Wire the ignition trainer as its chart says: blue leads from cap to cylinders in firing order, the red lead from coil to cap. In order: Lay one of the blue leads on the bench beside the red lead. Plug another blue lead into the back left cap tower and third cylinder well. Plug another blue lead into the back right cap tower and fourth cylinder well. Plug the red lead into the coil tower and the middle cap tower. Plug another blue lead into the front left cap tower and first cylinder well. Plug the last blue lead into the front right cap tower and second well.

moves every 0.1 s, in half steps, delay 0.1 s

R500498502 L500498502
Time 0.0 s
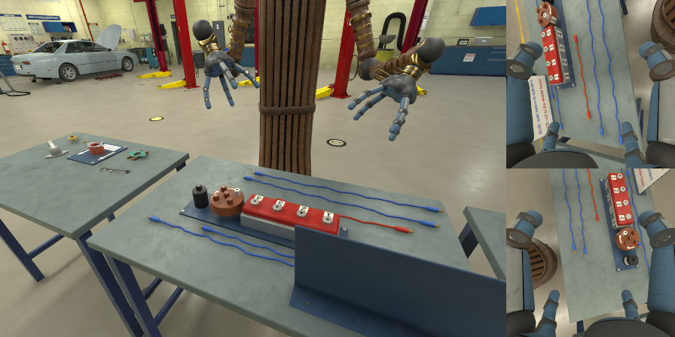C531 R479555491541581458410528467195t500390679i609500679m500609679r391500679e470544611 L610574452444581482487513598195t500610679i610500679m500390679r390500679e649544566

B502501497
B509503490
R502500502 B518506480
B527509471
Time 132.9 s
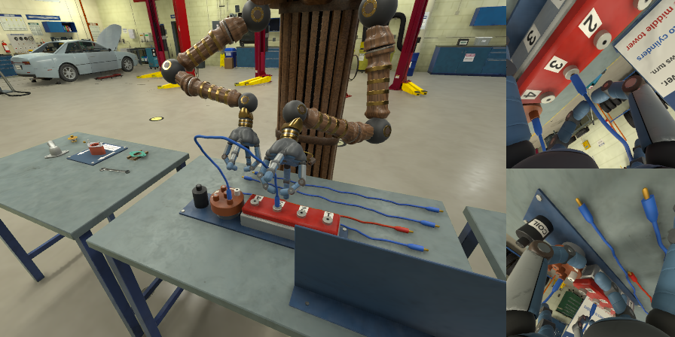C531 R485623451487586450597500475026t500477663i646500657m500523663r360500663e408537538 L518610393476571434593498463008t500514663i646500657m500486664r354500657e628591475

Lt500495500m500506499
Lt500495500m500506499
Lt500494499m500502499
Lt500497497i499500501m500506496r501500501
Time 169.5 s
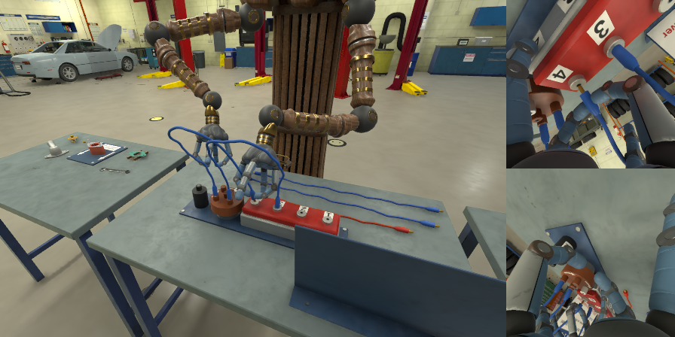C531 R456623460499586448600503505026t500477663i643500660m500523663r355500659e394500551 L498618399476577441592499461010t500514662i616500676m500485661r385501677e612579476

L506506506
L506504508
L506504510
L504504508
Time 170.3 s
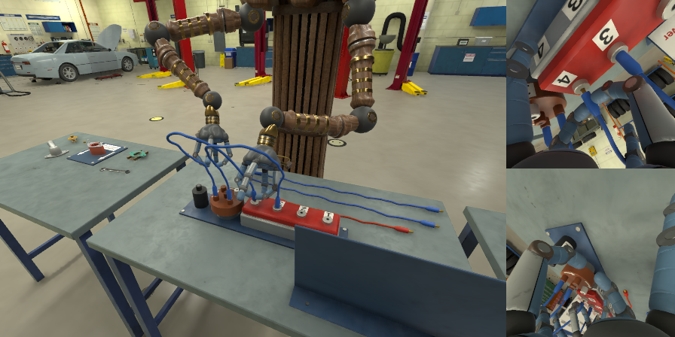C531 R456623460499586448600503505026t500477663i643500660m500523663r355500659e394500551 L499619400476577441592499461010t500515662i616500676m498485661r385501677e612580479

hold
hold
L502504506t500482484m502527477
L502508508t500481484m502528476
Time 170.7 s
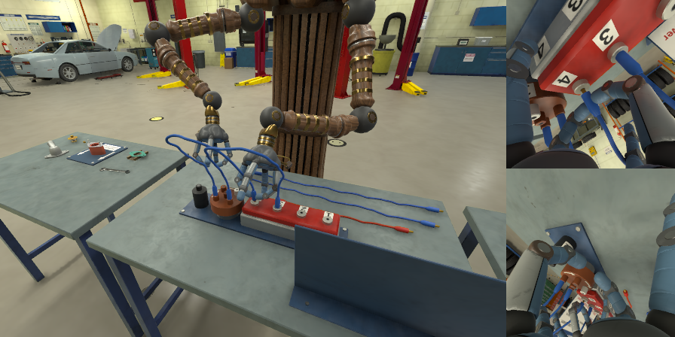C531 R456623460499586448600503505026t500477663i643500660m500523663r355500659e394500551 L499619400476577441592499461010t500515662i616500676m498485661r385501677e612580479

L502512508t500481483
L502516506m503528475
L500520506
L500524508
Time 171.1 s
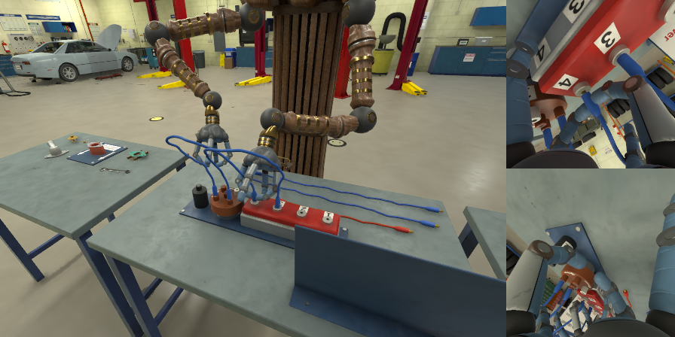C531 R456622460499586448600503505026t500477663i643500660m500523663r355500659e394500551 L499621400476577440592499461009t500514661i616500676m496486660r385501677e613581479

L500528506
L500524504
hold
hold
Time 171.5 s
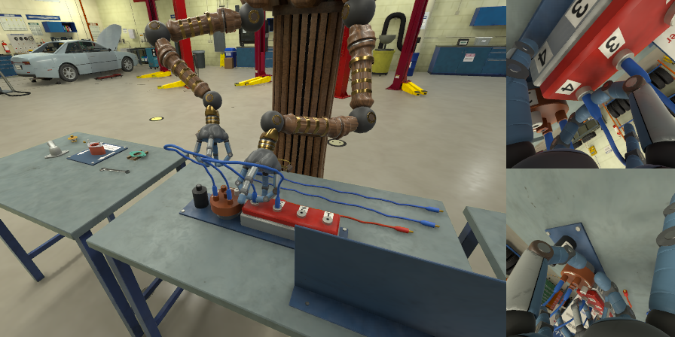C531 R456622460499586448600503505026t500477663i643500660m500523663r355500659e394500551 L499623400476577440592499461009t500515661i616500676m495486659r385501677e613581480

L498520506
hold
Lt500481485m505527478
L500516506
L500508504
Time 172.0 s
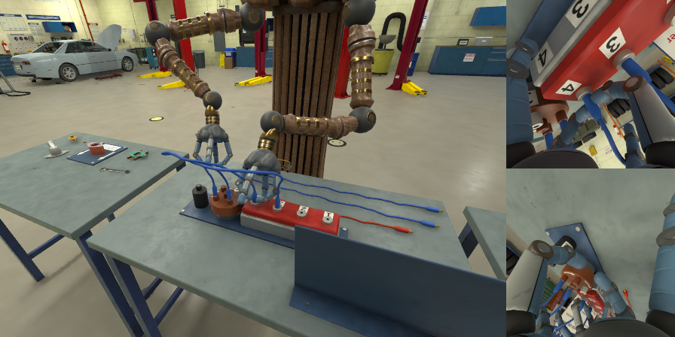C531 R456623460499586448600503505026t500477663i643500660m500523663r355500659e394500551 L499623400476577440592499461009t500515661i616500676m494486659r385501677e612581480

L500498504
L500494504
L498494504
hold
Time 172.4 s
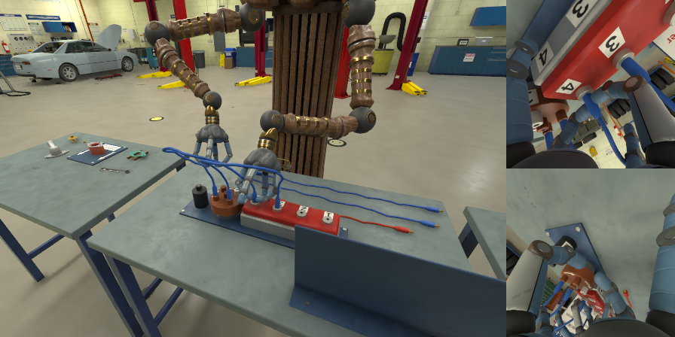C531 R456623460499586448600503505026t500477663i643500660m500523663r355500659e394500551 L499623401476577441592499461009t500515662i616500676m495486660r385501677e612581480

hold
hold
hold
hold
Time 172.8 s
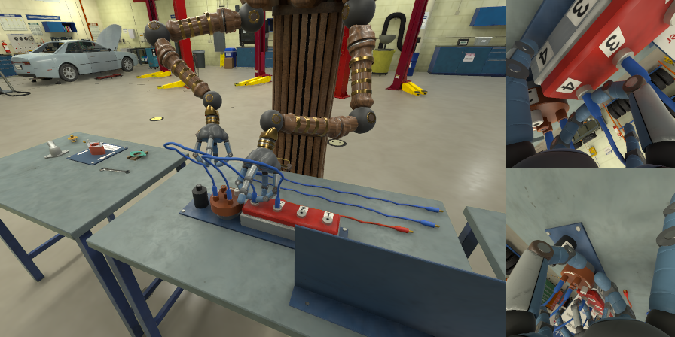C531 R456623460499586448600503505026t500477663i643500660m500523663r355500659e394500551 L499622401476577441592499462009t500515662i616500676m496486660r385501677e612581480

L502498502500500500500
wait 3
L502498502
hold
L502498502500500500500
hold
Lt500480483m504527476r500499500
Lt500484486i505500498m504523480r495499498
L502496502t500494494i517500491m503509492r483499491
Lt500505500i527500483m503495501r483500491
Lt500507501i522500486m503491503r474500482
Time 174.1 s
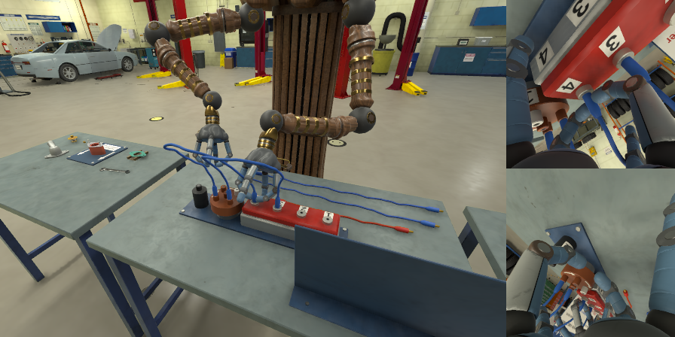C531 R456623460499586448600503505026t500477663i643500660m500523663r355500659e394500551 L499622401476577441592499462010t500516662i625500672m496486660r376500673e612581480

L504496504t500508501i516500488m504490503r478500483
L508494510t500505501m503492502r481499484
L514490524t500501500m501497500r488499488
L521484538
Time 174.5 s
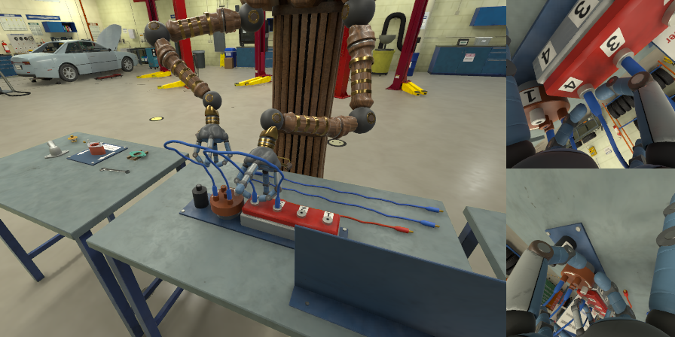C531 R456623460499586448600503505026t500477663i643500660m500523663r355500659e394500551 L500622402476577441592499462028t500524663i645500658m500476663r351500655e613582481

L531486551m500501500
L539496557r496500495
L543500561e523526562
L543502567504500498500r496500496e531516547
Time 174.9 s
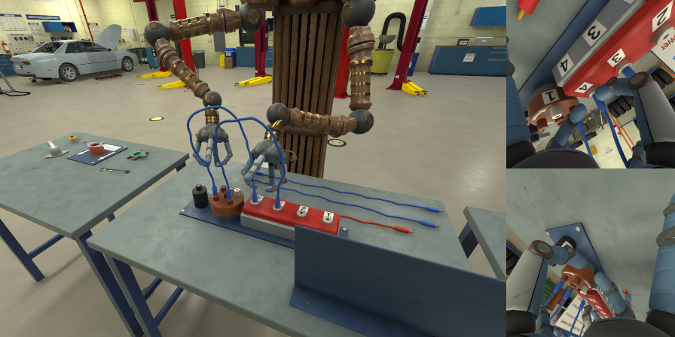C531 R456623460500586448600503505026t500477663i643500660m500523663r355500659e394500551 L506620413476577441592499461027t500523663i646500657m500477663r351500654e617587492

L546504581510500496500e552496503
R504498498 L552510591514500494500r498500498e566482475
R516500494502496502500 L566516581516506490500r503500503e574478479
R530502491502490502500 L577516569518514490500r506500505
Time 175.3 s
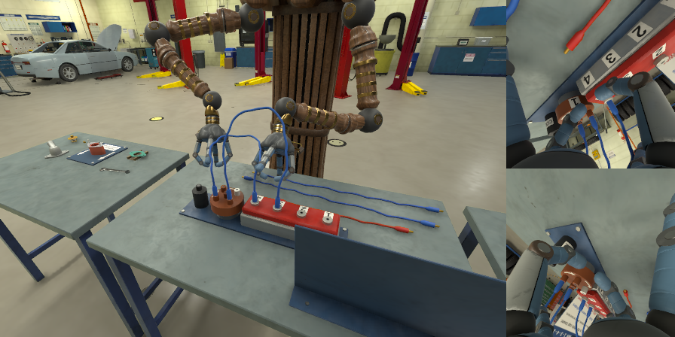C531 R456623460500586448600503505026t500477663i643500660m500523663r355500659e394500551 L516621431477581446592500460026t500523663i646500657m500477663r348500652e629587496

R554504479504480500500 L587514530516524490500r505500505
R585508468508470500500 L598512484512534492500
R601512458510464500500 L605512456510542494500e623430462
R607512454510462500500 L607510446510544496500e614430478
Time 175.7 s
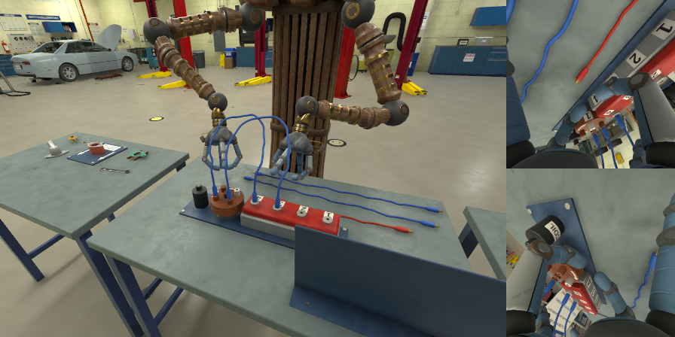C531 R471624454508588453597503523026t500477663i643500660m500523663r355500659e398497537 L535624435473587458582498442026t500523663i646500657m500477663r353500657e651578491

R607510454512462502500e568488389 L609510444508546496500e607416472
R611510456514460504500e570514405 L613508442506546494500e603398460
R615512456516460506500e578526409 L615506440506548492500e591386450
R615512452520462510500e590536410 L615506438508548492500e573384445
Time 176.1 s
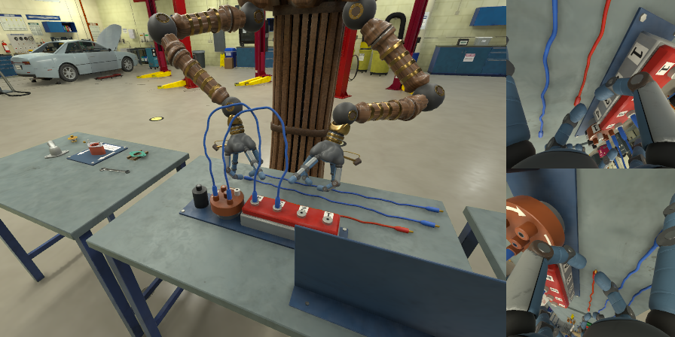C531 R495628444518592466586502551026t500477663i643500660m500523663r355500659e412495514 L558627423465590474557499418026t500523663i646500657m500477663r354500657e676560485

R615512452522464516500e598556418 L615508436508546490500e555388445
R613512454524466520500e607580428 L615506436506544488500e535398447
R603518460526468522500e615592440 L613504436504544484500e519410448
R581530472524476522500e621578446 L611504438504542480500
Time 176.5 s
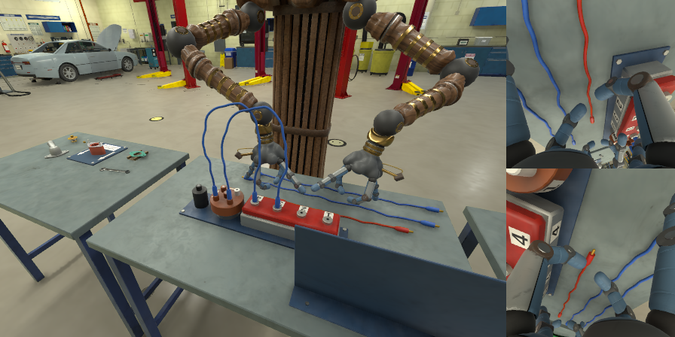C531 R520631433512598487569501572026t500477663i643500660m500523663r355500659e434507496 L583629410466594491525499403026t500523663i646500657m500477663r354500657e689537475

R556538483518484520500e613546452 L609504442504540476500
R528532491508490514500 L605504444502538474500
R510520498502496508500 L599510448499536472500
L585520456497532472500
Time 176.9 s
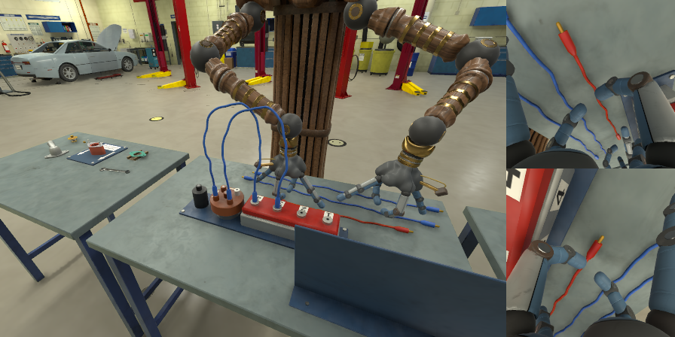C531 R530639429500600501560500580026t500477663i643500660m500523663r355500659e456518486 L608631396482598501495500400026t500523663i646500657m500477663r354500657e689522465

R498500504 L569528465496524474500
L540532479496514480500
L518528492496508488500
L506516500
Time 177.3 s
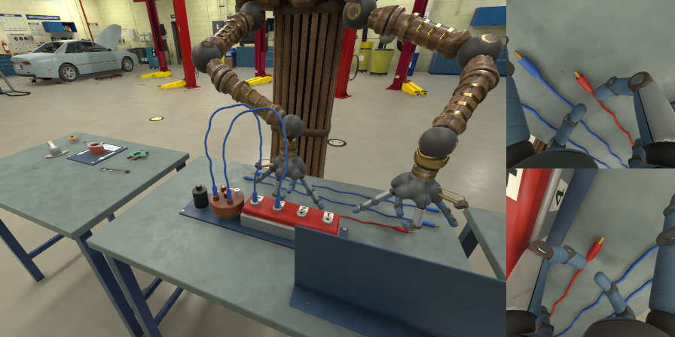C531 R530639430499600500560500580026t500477663i643500660m500523663r355500659e457519485 L621638389498600501479501402026t500523663i646500657m500477663r354500657e685519459

L500502504498500498500
L498498504
hold
hold
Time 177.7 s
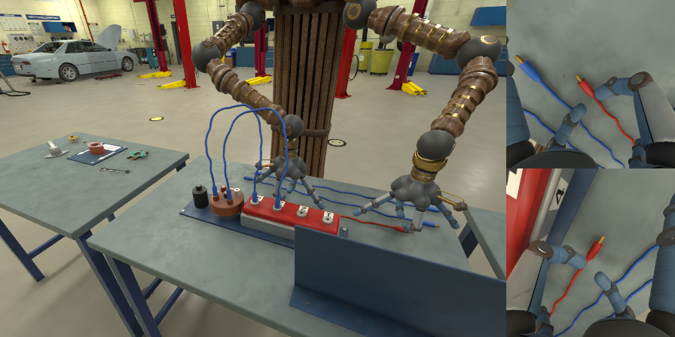C531 R531639430499600500560500580026t500477663i643500660m500523663r355500659e457519485 L622639389499600500478500402026t500523663i646500657m500477663r354500657e684519458

hold
R496498502 L496498504
R494500504 L494496504e488496488
Le488496488
hold
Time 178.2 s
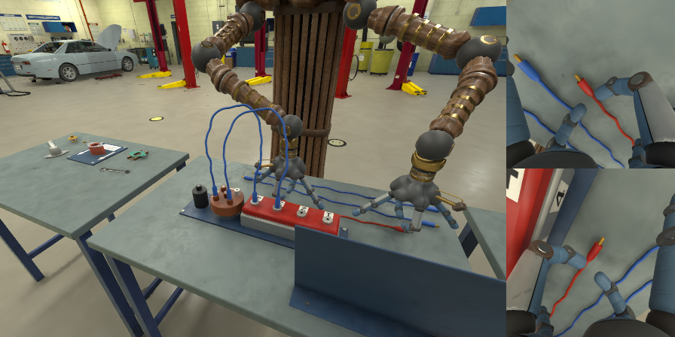C531 R530639430499600500560500580026t500477663i643500660m500523663r355500659e457519485 L621639389499600500478500402026t500523663i646500657m500477663r354500657e683519458

hold
L500498502
R496504506500496500500 L504506502500496498500
R492512508500492498500 L508516504500494498500
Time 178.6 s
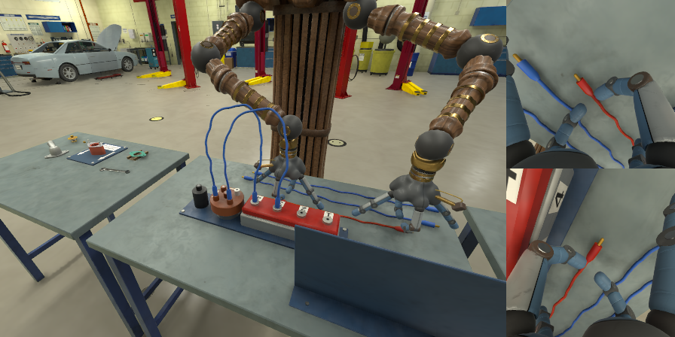C531 R530640430499600500560500580026t500477663i643500660m500523663r355500659e457519486 L621639389500600500479500402026t500523663i646500657m500477663r354500657e683518458

R488524510500492498500 L508526504500494500500
R488532512500492500500 L508532502498494500500
R494532508 L504532502
R498526504 L502526502
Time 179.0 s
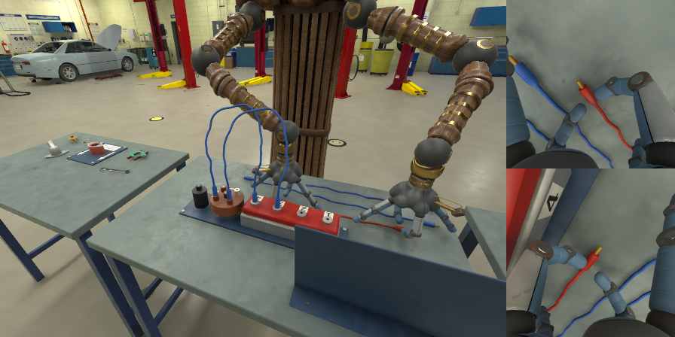C531 R528646431500600500555500584026t500477663i643500660m500523663r355500659e456522487 L623646389500600500483500401026t500523663i646500657m500477663r354500657e682522458

R498518504 L500516504500498500500
R498510502 L500508504
L500502502
hold
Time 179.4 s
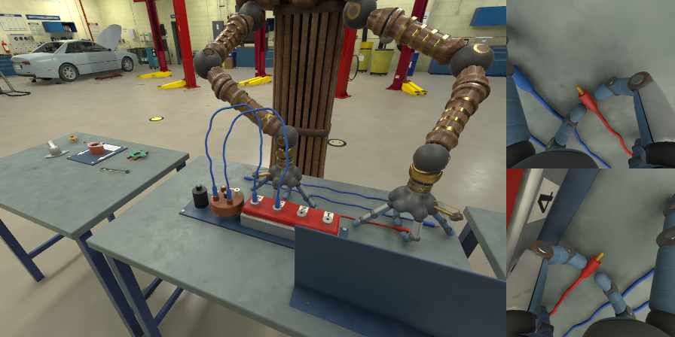C531 R528649431500600500555500584025t500477662i643500660m500522663r355500659e458525488 L623649389500600500484500401026t500523662i646500657m500477662r354500657e681525459

hold
R500502502t500504500i503500497m500495500r499500499 L498502502t500496501m500504501
hold
R500502502t500504501 L498500504t500496501m500504501
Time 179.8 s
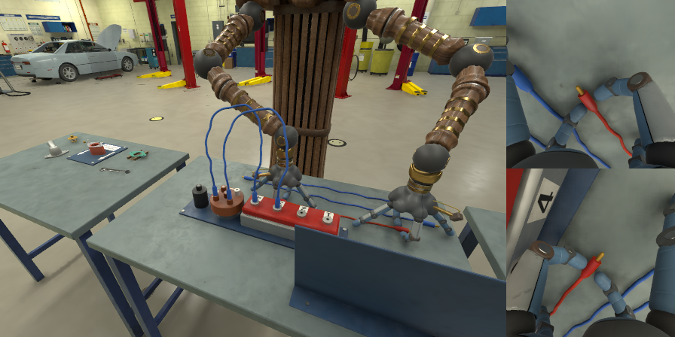C531 R528649431500600500555500584021t500479662i643500660m500520662r356500659e458525488 L623649389500600500484500401022t500520662i646500657m500479662r354500657e681525459

Rt500504501m500496501 Lt500496501m500504501
Rt500504501m500496501 Lt500495500m500505500
Rt500499500m500501500 Lt500498500m499500500
Rt500501499i503500498m500498498r499500499 Lt500499499i499500501m500502498r501500501
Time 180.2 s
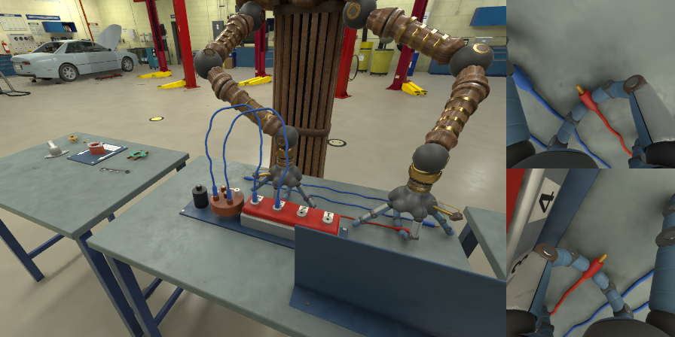C531 R528649431500600500555500584013t500484663i642500661m500516663r356500660e458525488 L623649390500600500484500401013t500516663i646500657m500483663r354500657e681525459

Rt500502497i499500501m500495495r502500502 L498502502t500498497i495500505m500505496r504500503
R500500502t500505497i495500504m500492495r506500505 Lt500496496i492500506m500509494r508500507
R500494504500504498500t500508494i492500506m500487491r508500506e504494494 L498494504t500493494i492500506m500514490r508500507
R500484504500508500500t500509494i492500506m500486490r509500507e504488492 L500484504500496498500t500491494i492500506m500515490r508500506
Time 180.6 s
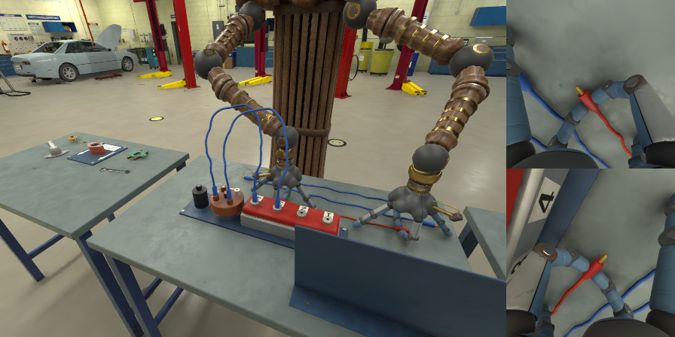C531 R528649431500600500555500583012t500484661i641500662m500515661r360500663e458525488 L623649389500600500484500401012t500515661i640500662m500484661r358500662e681525458

R500458504500512512500i492500506r508500506 L500458504498492488500i492500506r508500506
R502436506498518526500i492500505m500487491 L500434504496490476500i492500505r508500505
R504430506497514536500i492500505r502500501 L500430506495496468500i492500505r508500505
R504440510497504542500i492500505 L500440508495504462500i492500505r508500505e457446445
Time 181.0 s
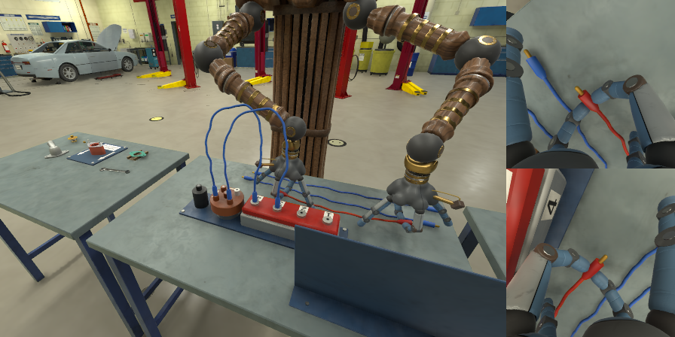C531 R528639432488599499563508577011t500484661i631500669m500515661r370500671e460518484 L623639390512599498489500401011t500515661i631500669m500484661r368500669e681519456

R504450508495500546500i492500505 L500448510497508460500i492500505r508500505
R504454508491502546500 L500452508497510462500i491500505r508500504
R502458510489504544500e597476474 L502458508497512464500i491500504
R502460510487504544500 L502460510495512466500
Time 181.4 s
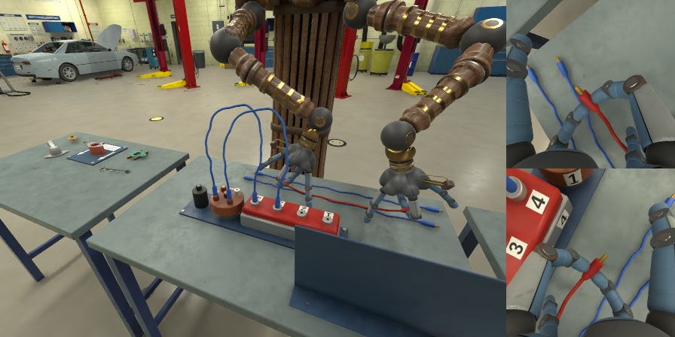C531 R528628433456590495558532575011t500484661i622500675m500515660r376500674e477510476 L624629391539592493483499401011t500515661i622500674m499484661r378500674e672508446

R502462510485506544500 L500462510495510466500t500491494i495500502m501514490r505500502
R502466512485510542500 L502462508493508466500
R502468510483512540500 L502466508493508468500
R500470510483514540500 L502468508493506468500
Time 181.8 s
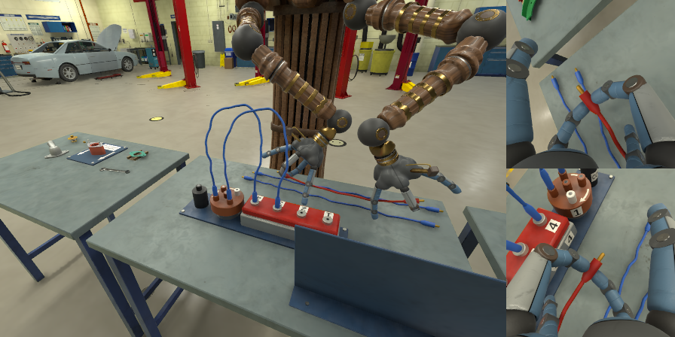C531 R527620434430571490548557566010t500485661i621500675m500515660r376500674e496507473 L626620392559579484475499403010t500515661i616500677m500485661r383500676e662503438

R500470512483516538500 L504470508493504468500
R498474510483516536500e580526516 L504472508493504470500
R498482508488512524500 L502482506494502480500
R500492506494506512500 L502490504498500490500
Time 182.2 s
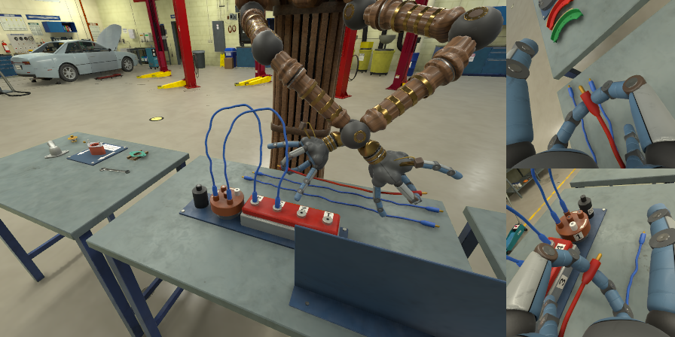C531 R527613436413549492537576553010t500485661i621500675m500515660r376500674e513512475 L627614393574564478471500404010t500515661i616500677m500485661r384500677e652502433

L502496504500500496500
R498498504
hold
hold
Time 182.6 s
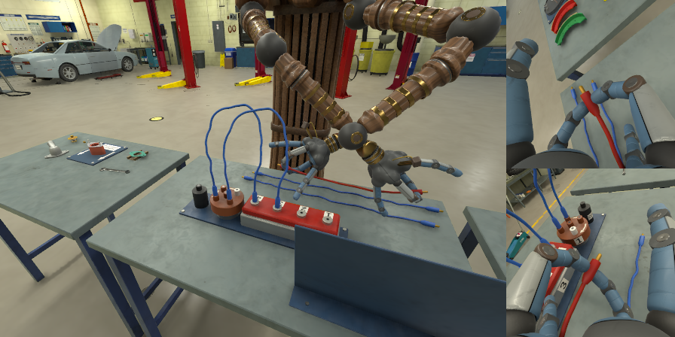C531 R527612436411546492536578552010t500485661i621500675m500515660r376500674e516513476 L627613393576562478472500404010t500515661i616500677m500485661r384500677e650502433

hold
hold
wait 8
Rt500512491m500481485 Lt500487490i501500500m500520484
Rt500513490m500479484 L498498502t500486489m500522483
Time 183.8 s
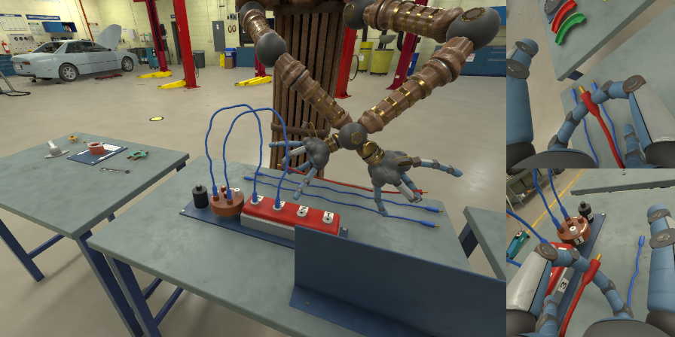C531 R527612436411546492536578552010t500485661i621500675m500515660r376500674e516513476 L627613393575562478472500404010t500515661i616500677m500485661r384500677e650502433

R496496504498500498500 L496496504498500502500
R488494506496500496500t500513490i499500500 L488496508498500506500i499500500
R468490511490500486500 L466492515494498522500
R446488517482500476500 L442486523489498540500e546486517
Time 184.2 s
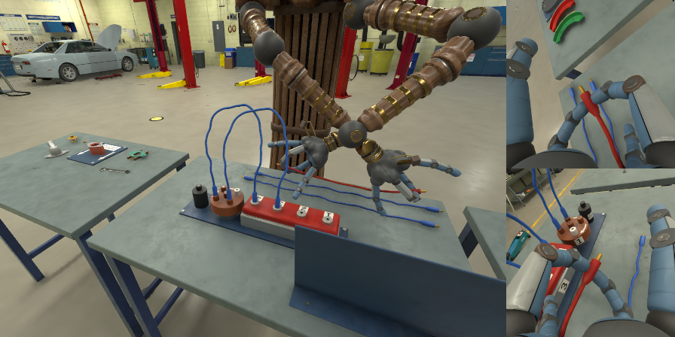C531 R525612436413548491538578550010t500485661i620500675m501514660r376500674e514512475 L625613394573565477472498404010t500514661i616500677m501485661r384500677e651502433

R436486521479500472500i498500501m499479483r495500497 L431482527483496546500e556488523
R436484523479500472500t500514489i497500501 L427486531481494546500e550504525
R436486521481500472500 L427488531481490546500
R436490519481500470500e382460514 L425490531481488544500
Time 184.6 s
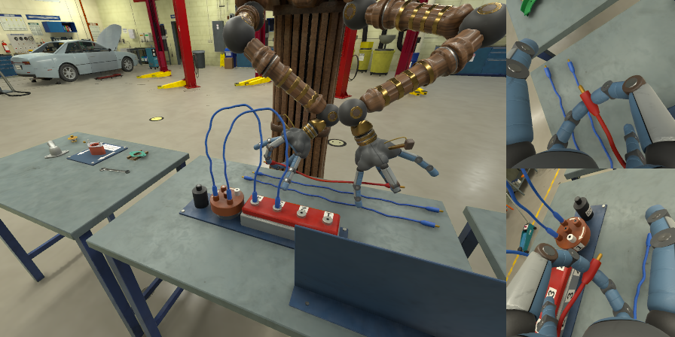C531 R512610440425563481554575538010t500485661i618500676m501514660r372500672e489502473 L609611399549582470480477405010t500514661i615500677m502485661r384500677e662500437

R434492519481502470500i498500501e384460522 L421492531481486544500
R432492521481502472500e385464530 L415494530481484544500
R430494523481502472500 L411494534483482544500
R430494523481502472500 L409496536485480544500
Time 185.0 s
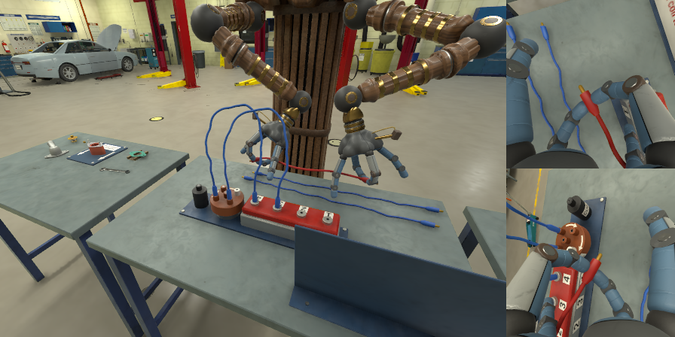C531 R498609444440575471570566527010t500485661i616500677m501514660r371500671e463493478 L591610405525589462502461408010t500514661i615500677m502485661r384500677e669507443

R430494521481504472500 L407496534485478542500
R430498521481504472500e389484566 L407498534487476540500
R432498521481504472500e393486574 L403498536489474540500
R434498521481504470500e392488586 L403498536491472540500
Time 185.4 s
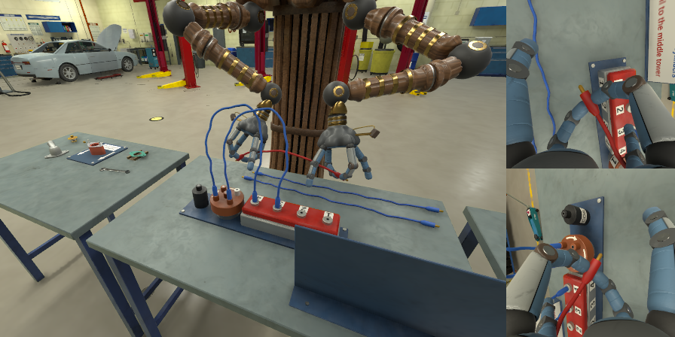C531 R483608447456581460584553515010t500485661i615500677m501514660r371500671e437488491 L570609412504590456532457415010t500514661i615500677m502485661r384500677e669523449

R436498519481504470500e394492596 L399500538491472538500
R434500521481504470500e402498604 L395500540493470538500
R434502521481506470500 L391504542497468538500
R436502519481506470500 L385504542497466536500
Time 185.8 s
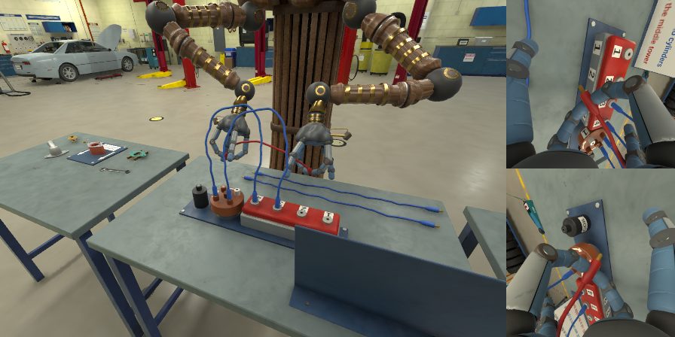C531 R470608451474582449594534505010t500485661i615500677m501514660r371500671e414486511 L546609420489586451562468428010t500514661i615500677m502485661r384500677e660542454

R440506517485506472500 L383506544499466534500
R446506515484504476500 L381506544501468532500
R450506509484504478500 L385508542499470530500
R452508501484504478500 L391508542497472528500
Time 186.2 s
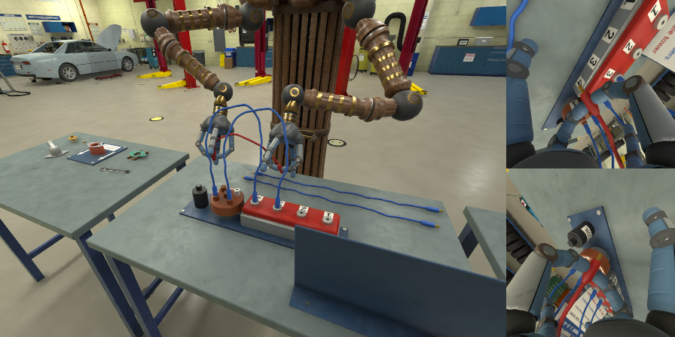C531 R458609454487579440599514498010t500485661i615500677m501514660r371500671e398490537 L520611429481583448584487447010t500514661i615500677m502485661r384500677e640562461

R455510473486504480500 L403506538498478524500
R457514445486504484500e493532530 L421502533496486516500
R473514427490502490500 L450500521496494508500
R492512420 L472500511498500504500
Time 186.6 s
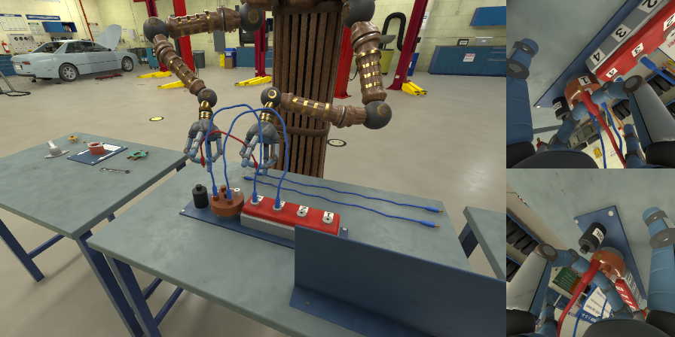C531 R448612446496574433600500494010t500485661i615500677m501514660r371500671e393496552 L500612436477579444592498461010t500514661i615500677m502485661r384500677e620573468

R502508418 L482498508
R501508424 L486498508
R499506444 L490498508
R501502466 L492498508
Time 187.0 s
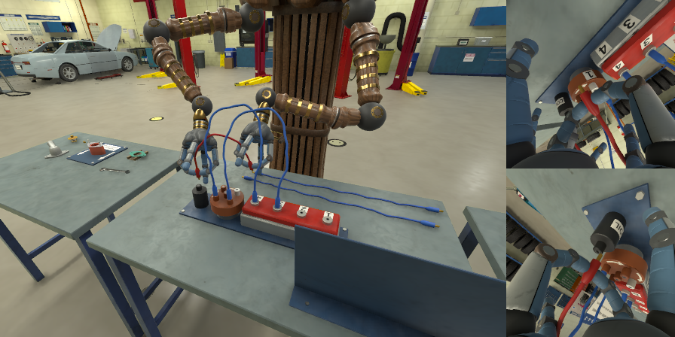C531 R447615428497574432600499495010t500485661i615500677m501514660r371500671e397498541 L496612437476579443592499461010t500514661i615500677m502485661r384500677e615574469

R500498486 L496498506
hold
R504498502
hold
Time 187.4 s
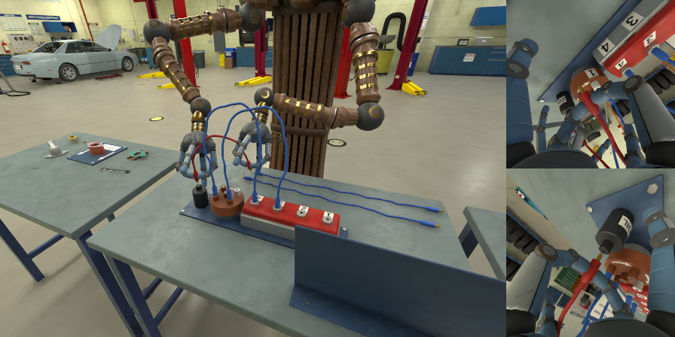C531 R446615425497573432600499494010t500485661i615500677m501514660r371500671e398498538 L494612438476579443592499461010t500514661i615500677m502485661r384500677e614574469

hold
hold
L504498500
L508498500
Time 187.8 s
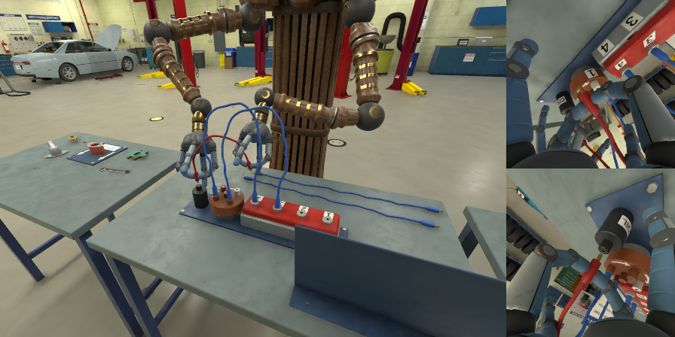C531 R447615425497573432600499495010t500485661i615500677m501514660r371500671e398499538 L494612438476579443592499461010t500514661i615500677m502485661r384500677e614574469

hold
hold
hold
hold
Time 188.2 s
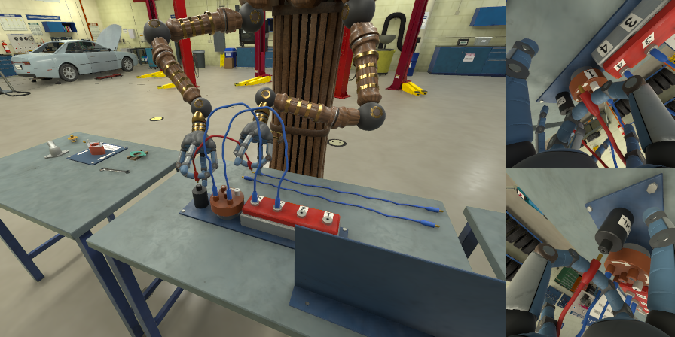C531 R447615425497573432600499494010t500485661i615500677m500514660r371500671e398499538 L495612438476579443592499461010t500514661i615500677m502485661r384500677e614574469

hold
hold
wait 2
R504500500498500502500
R504502500496502504500
